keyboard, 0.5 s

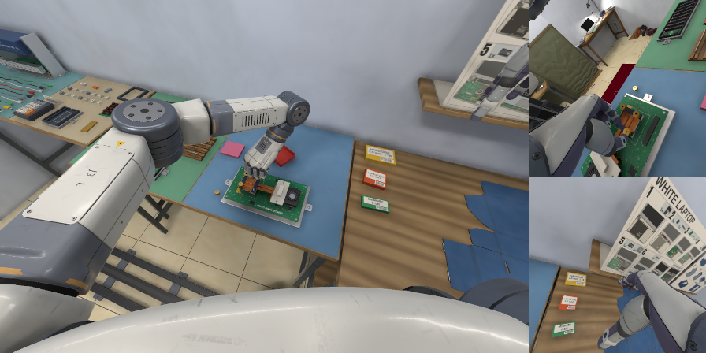R 416 208 325, 0 100 0, 73 0 68, 96, tips 15 -12 123, 21 106 124, 4 106 125, -13 107 122, -28 104 102. L -22 489 373, 0 100 0, 77 0 64, 11, tips 15 -29 124, 16 -66 126, 6 -43 74, -10 -40 66, -22 -39 60. Base. Head -5 54. Camera 574, 0 81 59, 100 0 0

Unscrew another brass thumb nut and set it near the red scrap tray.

L> d1 f21 w1
